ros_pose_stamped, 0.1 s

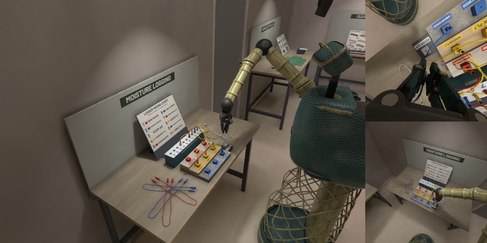R 649 -46 179, 6 -9 -99, 87 49 1, 11. Base. Camera 300 1427 1166, 37 -77 -52, -91 -40 -5
pose: {position: {x: 0.6492, y: -0.0456, z: 0.1794}, orientation: {x: 0.502, y: 0.863, z: -0.025, w: 0.051}}
gripper: {position: 0.0115}
base: {forward: 0.0000, left: 0.0000, turn_left: 0.000}

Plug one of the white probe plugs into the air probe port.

pose: {position: {x: 0.6368, y: -0.0335, z: 0.1489}, orientation: {x: 0.477, y: 0.868, z: -0.060, w: 0.124}}
gripper: {position: 0.0003}
base: {forward: -0.0001, left: 0.0000, turn_left: 0.000}
